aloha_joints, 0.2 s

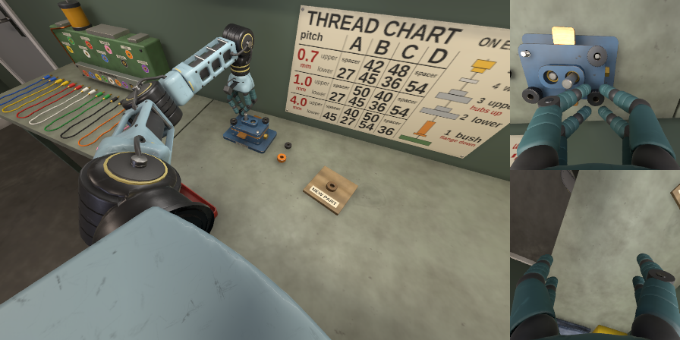R joints 168 50 -147 116 -47 87 172, 376 -249 270, -1 0 -100, 66 75 -1, 112, tips 19 -66 131, 19 66 131, -19 66 131, -19 -66 131. L joints 57 66 -41 69 -109 102 104, 487 531 92, 0 0 -100, -33 95 0, 10, tips 18 13 131, 19 -13 131, -19 -13 131, -19 13 131. Torso joints 683. Base. Head 47 52. Camera 104 56 515, 42 44 -79, 73 -68 0
[0.994, 1.151, -0.709, 1.203, -1.907, 1.782, 1.820, 0.09, 0.018, 0.013, 0.131, 0.019, -0.013, 0.131, -0.019, -0.013, 0.131, -0.019, 0.013, 0.131, 2.933, 0.868, -2.559, 2.025, -0.819, 1.513, 3.001, 1.00, 0.019, -0.066, 0.131, 0.019, 0.066, 0.131, -0.019, 0.066, 0.131, -0.019, -0.066, 0.131, 0.683, 0.000, 0.000, 0.000, 0.817, 0.916]

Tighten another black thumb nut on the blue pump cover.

[0.961, 1.140, -0.662, 1.203, -1.926, 1.789, 2.529, 0.09, 0.018, 0.014, 0.132, 0.019, -0.013, 0.131, -0.019, -0.013, 0.131, -0.019, 0.013, 0.131, 2.933, 0.868, -2.559, 2.025, -0.819, 1.513, 3.001, 1.00, 0.019, -0.066, 0.131, 0.019, 0.066, 0.131, -0.019, 0.066, 0.131, -0.019, -0.066, 0.131, 0.683, 0.000, 0.000, 0.000, 0.816, 0.916]
